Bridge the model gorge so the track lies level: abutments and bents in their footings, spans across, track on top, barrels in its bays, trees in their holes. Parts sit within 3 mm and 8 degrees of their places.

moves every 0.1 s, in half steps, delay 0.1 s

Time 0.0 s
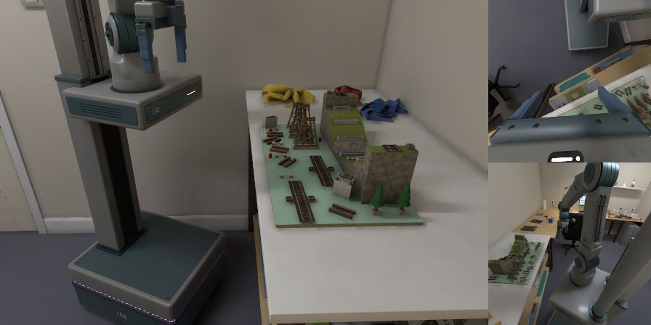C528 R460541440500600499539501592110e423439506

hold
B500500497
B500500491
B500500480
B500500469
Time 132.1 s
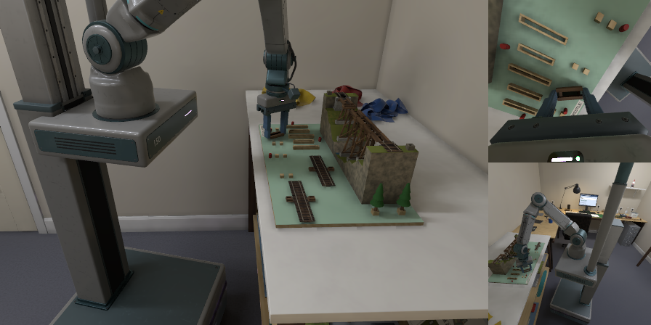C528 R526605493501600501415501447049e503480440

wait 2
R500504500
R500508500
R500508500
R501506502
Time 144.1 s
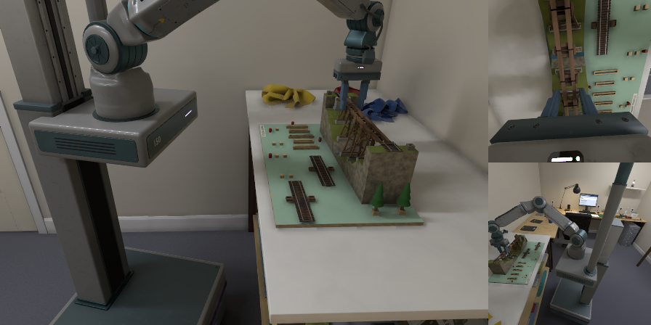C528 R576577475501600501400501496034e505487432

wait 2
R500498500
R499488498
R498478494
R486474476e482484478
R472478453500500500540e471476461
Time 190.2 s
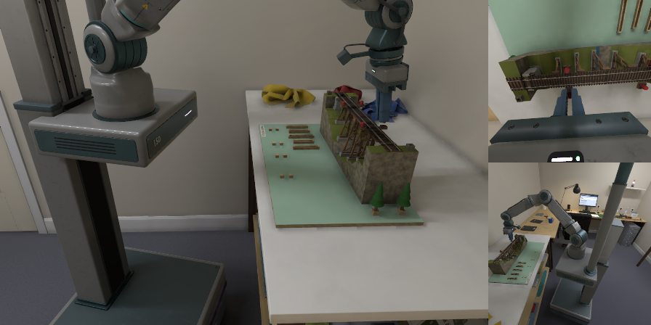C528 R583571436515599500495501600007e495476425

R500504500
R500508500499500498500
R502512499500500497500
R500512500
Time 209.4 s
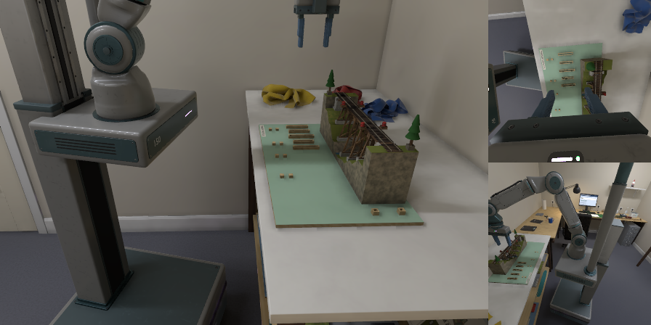C528 R549539495501600500600499505059e472450463

hold
hold
hold
hold
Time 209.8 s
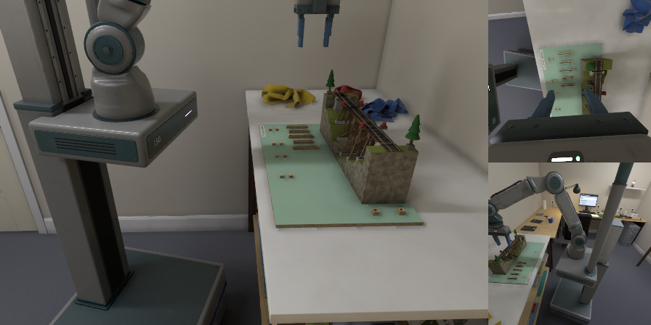C528 R549539495501600500600499505059e473450463

hold
hold
hold
hold
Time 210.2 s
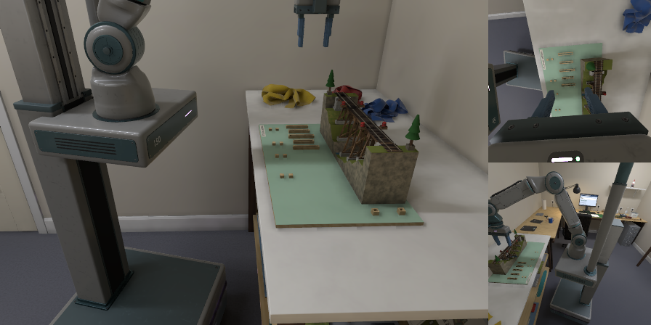C528 R549539495501600500600499505059e473450463

done
